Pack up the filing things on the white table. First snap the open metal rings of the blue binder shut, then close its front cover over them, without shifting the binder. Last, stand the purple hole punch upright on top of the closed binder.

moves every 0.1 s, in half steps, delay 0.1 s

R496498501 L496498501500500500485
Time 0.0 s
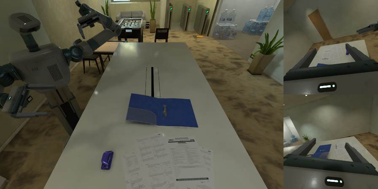C540 R394603363599507508505536407128e263642325 L428557462538529412409530470128e437584583

L506508501502502502500
L523522502507502503475
L547548500513506506500
L569574499522508509485
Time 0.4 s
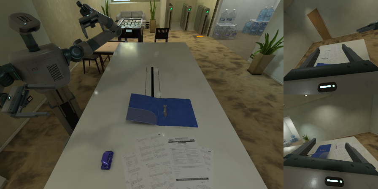C540 R394603363599507508505536407128e262642325 L430559462537531413409529471098e438586582

L583596499526510512500
L589606500529510514485
R498498502 L587610500529510514500
L587610500531510513494
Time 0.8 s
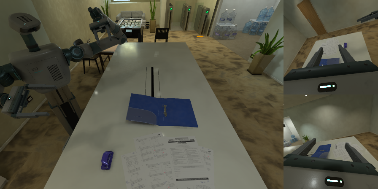C540 R395603363599507508505537407128e262642325 L444574462530545416405526481068e448600575

L587610500530510511500
L587610502530510511500
L589610502528510512500
L589610502528510512500e507550481
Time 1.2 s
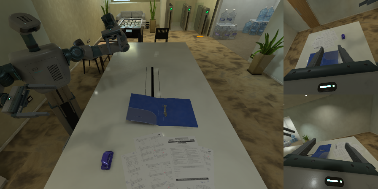C540 R394603363599507508505536407128e263642325 L458592461521560423403522491062e455616567

L591608501526508510500e501538492
L589608502524508510500
L591606501522506509500
L591606501519506507500
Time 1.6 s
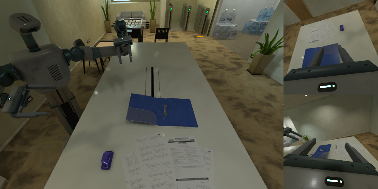C540 R395603363599507508505536407128e263642325 L473610461512571431401516500062e456624564

L593604501519504505500
L593604501517504505500
L593604501515504506500
L593604501513502504500
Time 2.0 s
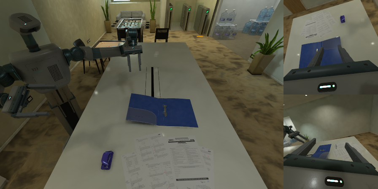C540 R395603363599507508505536407128e263642325 L489627461506578438401511505062e456627563

L593602501511502502500
L595602499508502501500
L595602499506500501500
L595602499506500499500
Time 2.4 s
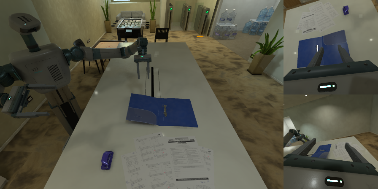C540 R395603363599507508505536407128e263642325 L504644461502582442401508507062e457631559

L595600497e517550441
L595600497
L595600497
L597600496502498498500
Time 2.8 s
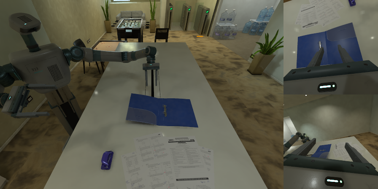C540 R395603363599507508505536407128e263642325 L520661460501583444401507508062e459638551

L597600496
L597600496504498499500
L588592496
L577578498
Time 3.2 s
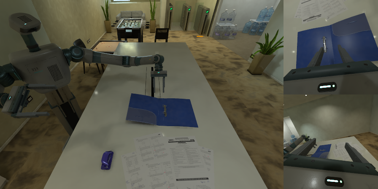C540 R395603363599507508505536407128e263642325 L535678459500583444401506508062e462644539

L555554499
L531528501
hold
hold
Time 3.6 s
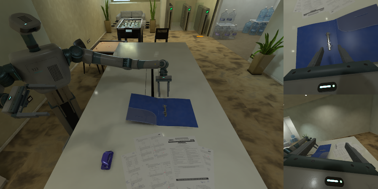C540 R395603363599507508505537407128e263642325 L544687459500583445401506508062e465644528

L498496502502500498500
hold
hold
L503512493
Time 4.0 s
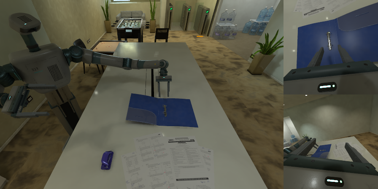C540 R394603363599507508505536407128e263642325 L544687459501584445401507508062e465644528

L506528485
L512550474
L515564467
L512572462
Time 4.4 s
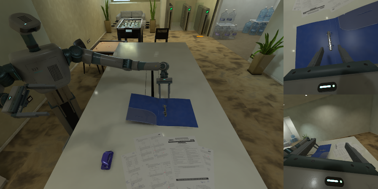C540 R394603363599507508505536407128e263642325 L546693456501584445401507508062e466645525

L508570464
L503560469
L498546478
L498528486
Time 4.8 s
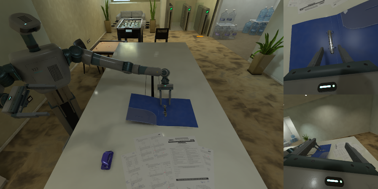C540 R395603363599507508505537407128e263642325 L548704451501584445401507508062e466647516

hold
hold
L496498501
hold
L496498501500500500467
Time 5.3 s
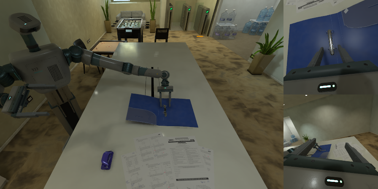C540 R394603363599507508505536407128e263642325 L548707449501584445401507508062e466648514

hold
hold
hold
L496498501500500498497
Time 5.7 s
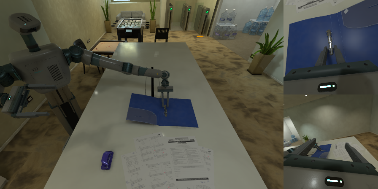C540 R394603363599507508505536407128e263642325 L548707449501584445401507508030e466648514

hold
hold
L496498501500500500496
L496498501500500500509
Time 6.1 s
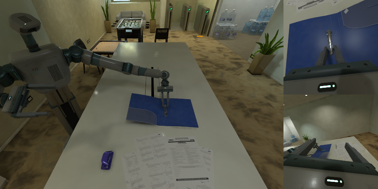C540 R394603363599507508505536407128e263642325 L548707449502584445401507508030e466648514

hold
hold
hold
hold
L496498501500500500520
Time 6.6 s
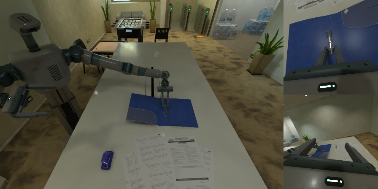C540 R394603363599507508505536407128e263642325 L548707449501584445401507508030e466648514

hold
L496496501
hold
L497486505
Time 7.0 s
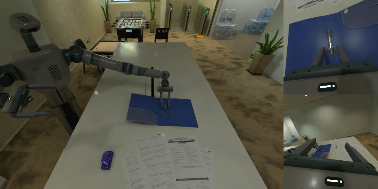C540 R395603363599507508505536407128e263642325 L548707449501584445401507508050e466648514

L496474515
L496454527500500498500
L491436542497502496500e497494543
L479432554495504493500e487500579
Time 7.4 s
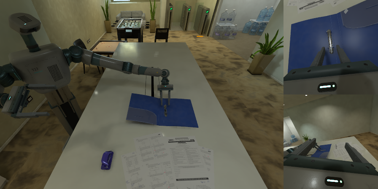C540 R395603363599507508505537407128e263642325 L548703452502584445401507508050e466648516

L458444564490508487500e470512616
L442462566487512482500
L431476562485514480500
L430484554485514480500
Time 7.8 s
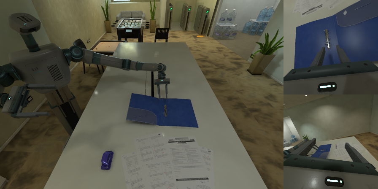C540 R395603363599507508505536407128e262642325 L542695462506581441402515512050e462649533

L431490548485514480500
L431492546485516480500e442512603
L431492546485516480500e435530586
L431492546485516480500e428552567
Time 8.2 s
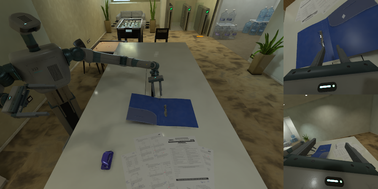C540 R394603363599507508505536407128e262642325 L532694470510575435406528517050e453650555

L427492550484514478500e417576552
L415494561484516474500e399592549
L403494573481520471500e381594554
L392494583478522467500e367590554
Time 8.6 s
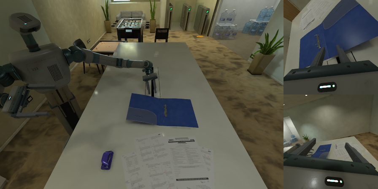C540 R395603363599507508505536407128e262642325 L520693478513567427412542522050e439660565

L388494585476522467500e364572559
L393500574479520469500e372560547
L401512553484516474500
L414528522489512484500
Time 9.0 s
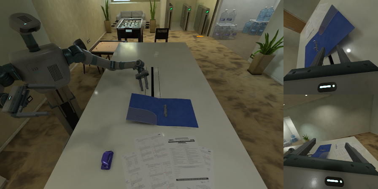C540 R394603363599507508505536407128e263642325 L503692491516555418424560526050e417673575

R498500498 L429542498492508491500
L444544483
L458540479
L473526484
